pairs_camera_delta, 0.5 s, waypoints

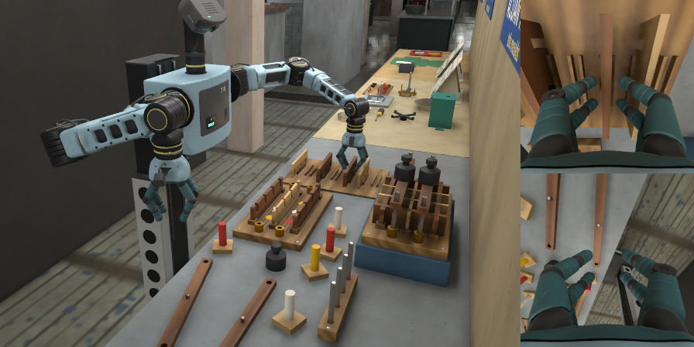R -193 84 1012, -1 92 40, -100 -3 4, 38, tips 19 -27 131, 19 27 131, -19 27 131, -19 -27 131. L 341 -31 1709, -1 92 40, 92 16 -35, 28, tips 19 22 131, 19 -22 131, -19 -22 131, -19 22 131. Base. Camera 693, 0 -92 -39

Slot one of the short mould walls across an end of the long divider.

R: position x=+0 y=+0 z=+0 grip=+1 thumb thumb_x=+0 thumb_y=+0 thumb_z=+0 index index_x=+0 index_y=+0 index_z=+0 middle middle_x=+0 middle_y=+0 middle_z=+0 ring ring_x=+0 ring_y=+0 ring_z=+0 | L: position x=+0 y=+3 z=+1 rotation rx=+0.0 ry=+0.1 rz=-0.1 grip=-7 thumb thumb_x=+0 thumb_y=-4 thumb_z=+0 index index_x=+0 index_y=+6 index_z=+0 middle middle_x=+0 middle_y=+5 middle_z=+0 ring ring_x=+0 ring_y=-6 ring_z=+0 | base forward=+0 left=+0 turn_left=+0.0
